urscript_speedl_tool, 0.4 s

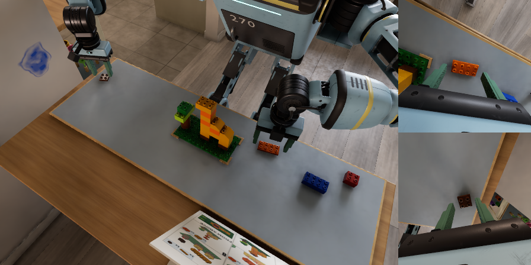R -351 620 696, 0 100 1, -99 0 11, 48. L 219 621 390, 0 100 -1, 94 0 -33, 80. Base. Camera 660, 1 82 57, 100 -1 0

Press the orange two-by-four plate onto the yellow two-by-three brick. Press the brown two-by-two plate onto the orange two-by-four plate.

speedl(in_tool([0.002, 0.002, 0.044, 0.00, 0.00, 0.00]), a=5) # right
rq_move(143) # right
speedl(in_tool([0.003, -0.001, 0.043, 0.00, 0.00, 0.00]), a=5) # left
rq_move(69) # left
set_base([0.000, 0.000, 0.000])
